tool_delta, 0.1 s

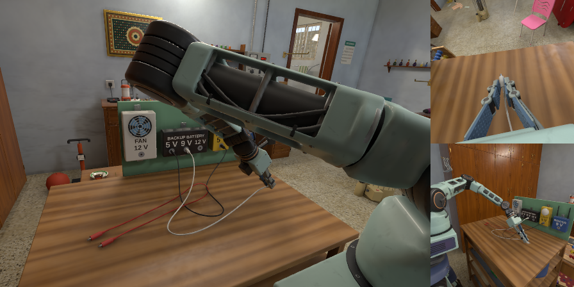R 217 392 727, 53 75 40, 60 0 -80, 12. Base. Camera 470, 2 33 94, 100 -6 0

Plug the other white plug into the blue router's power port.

R541472489507485489488 B500500500
